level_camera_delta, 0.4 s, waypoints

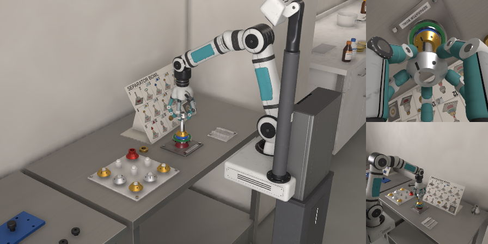R 4 971 2060, 0 100 0, -82 0 57, 53, tips 0 -34 146, 32 -11 145, 21 28 146, -21 28 146, -33 -11 145. Base. Camera 2007, 0 44 90, 100 -1 0

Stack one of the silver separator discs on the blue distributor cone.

R499509499500500500486t500509497i488504495m492490495r508489495l512502496 B500500500
